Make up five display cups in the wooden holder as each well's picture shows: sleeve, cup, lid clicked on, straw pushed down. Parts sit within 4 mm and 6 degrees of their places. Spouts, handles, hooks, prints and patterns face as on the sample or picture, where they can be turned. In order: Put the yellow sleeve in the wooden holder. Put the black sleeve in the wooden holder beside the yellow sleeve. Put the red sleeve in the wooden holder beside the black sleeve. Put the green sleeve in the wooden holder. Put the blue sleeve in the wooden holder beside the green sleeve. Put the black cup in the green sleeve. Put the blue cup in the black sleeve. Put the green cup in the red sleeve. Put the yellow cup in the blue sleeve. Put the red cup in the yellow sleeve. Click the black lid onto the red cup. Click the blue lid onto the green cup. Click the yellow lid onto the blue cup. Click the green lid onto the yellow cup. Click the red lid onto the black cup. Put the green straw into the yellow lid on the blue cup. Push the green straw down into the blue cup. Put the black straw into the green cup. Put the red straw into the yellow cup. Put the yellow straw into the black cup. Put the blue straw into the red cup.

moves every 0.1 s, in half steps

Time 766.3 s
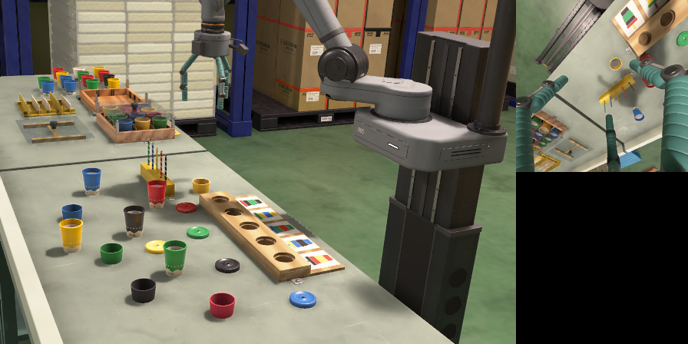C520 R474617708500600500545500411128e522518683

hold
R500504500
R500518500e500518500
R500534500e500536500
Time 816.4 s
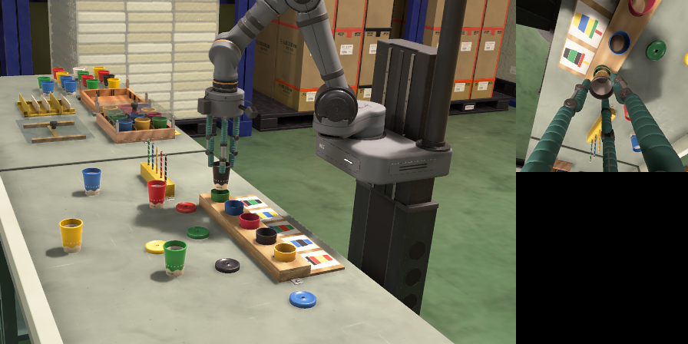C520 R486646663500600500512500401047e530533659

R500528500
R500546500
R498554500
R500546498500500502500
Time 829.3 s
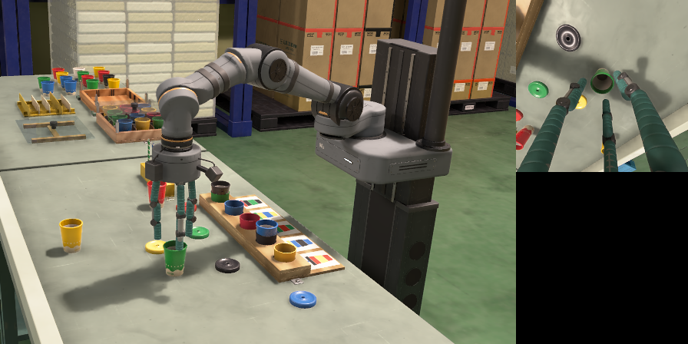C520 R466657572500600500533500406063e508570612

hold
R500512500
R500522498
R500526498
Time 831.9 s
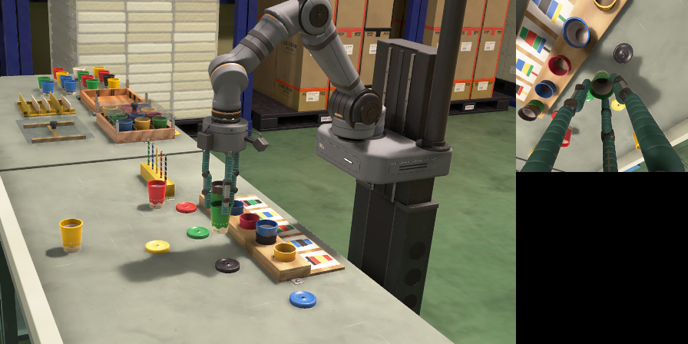C520 R491648603499600499533499406046e533541630

R565470581
R561478578
R549494564
R535508545
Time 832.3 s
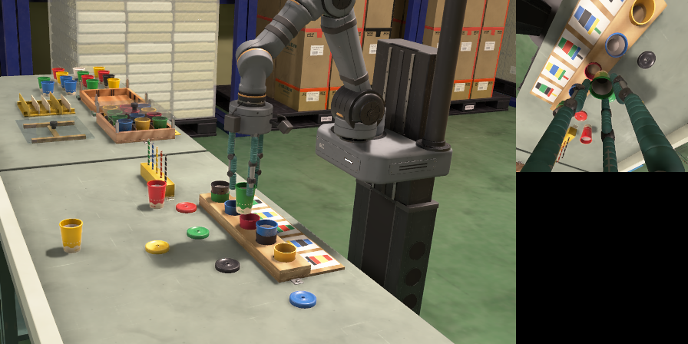C520 R504643619499600499533499406046e546533640

R518516524
R506516509
R502510502
hold
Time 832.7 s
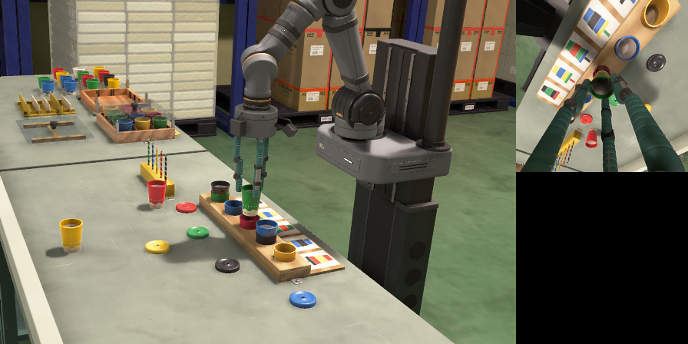C520 R506646623500600500533500406046e546533641

hold
hold
R500514500
R500528500
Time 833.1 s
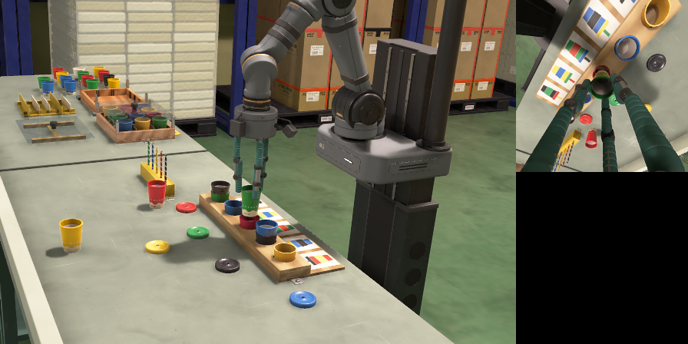C520 R506648623500600500533500406046e545533640

R500544500
R500554500
R502548500500500502500
R500532500
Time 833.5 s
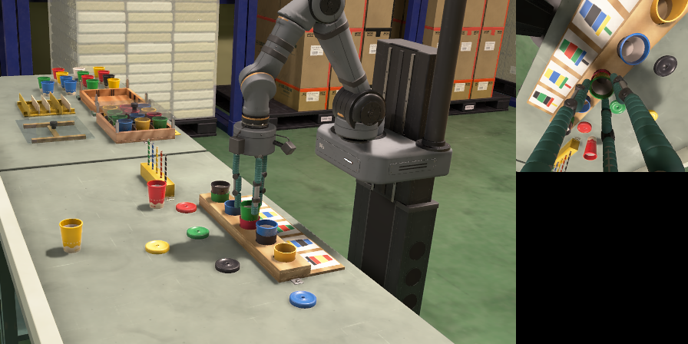C520 R506658623500600500533500406046e539537637

R502518500
R500510500500500500517
hold
hold
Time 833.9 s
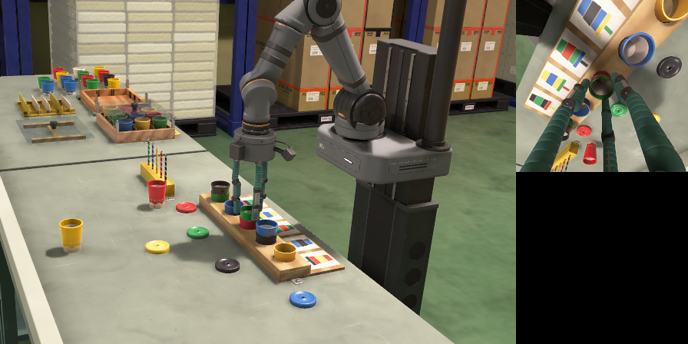C520 R506661623500600500533500406054e537538636

hold
hold
hold
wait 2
R500484500
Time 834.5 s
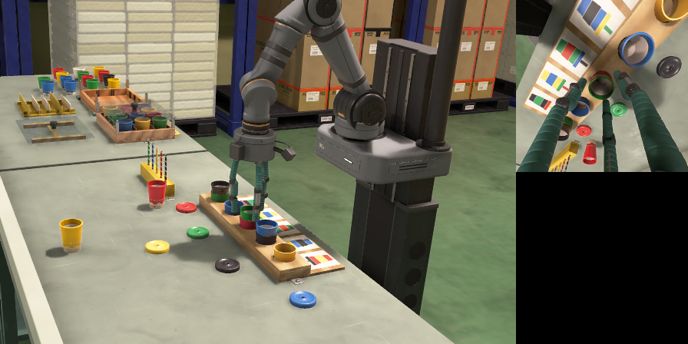C520 R506661623500600500533500406064e537538636

R494468499
R471456493499494504500
R444454486498486510500
R417468477500484512500
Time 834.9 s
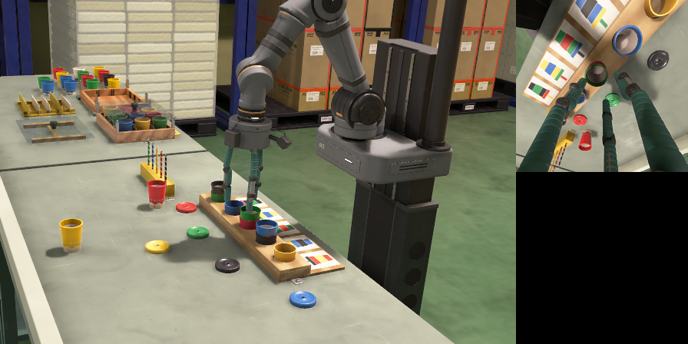C520 R500652621496600499537501407064e540535638

R401486472500482512500
R392498470497480514500
R390502470497480514500
R392504470497482516500
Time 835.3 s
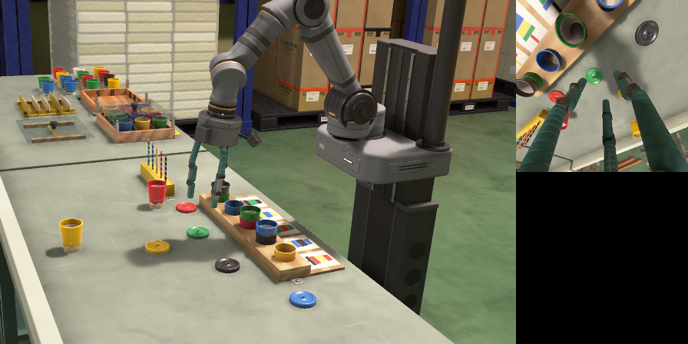C520 R477650615487599498550504413064e528540636

R392504468497482516500
R392504468497480516500
R390504470497480516500e447540490
R392504470497482516500
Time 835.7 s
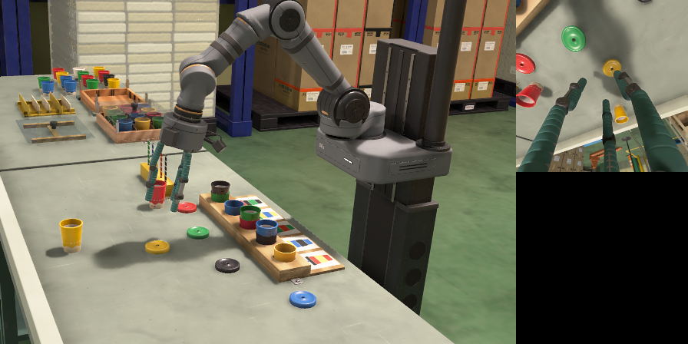C520 R454651608478597494561509421064e515548634

R392502468497482516500
R390502470497480516500
R390504470495480515500
R394506470495480515500
